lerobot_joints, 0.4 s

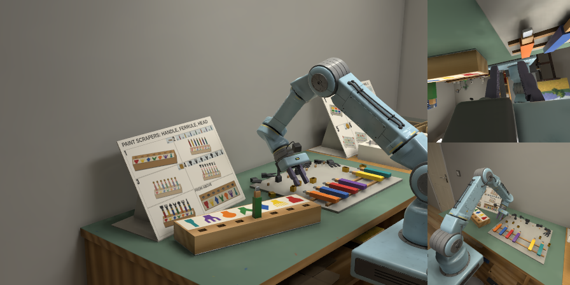R joints -9 48 -16 92 -18 102 -34, 500 10 922, -65 10 -75, -17 -99 1, 30. Torso joints 519. Base. Camera -519 1486 1526, 66 -70 -26, -73 -69 0
{"j1.pos": -9.2, "j2.pos": 47.6, "j3.pos": -16.1, "j4.pos": 91.5, "j5.pos": -18.0, "j6.pos": 101.8, "j7.pos": -34.4, "grip.pos": 41, "t1.pos": 519.5, "forward.pos": 0.0, "left.pos": 0.0, "turn_left.pos": 0.0}

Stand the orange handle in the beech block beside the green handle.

{"j1.pos": -7.7, "j2.pos": 48.3, "j3.pos": -15.5, "j4.pos": 98.1, "j5.pos": -22.6, "j6.pos": 96.0, "j7.pos": -39.9, "grip.pos": 41, "t1.pos": 519.5, "forward.pos": 0.0, "left.pos": 0.0, "turn_left.pos": 0.0}
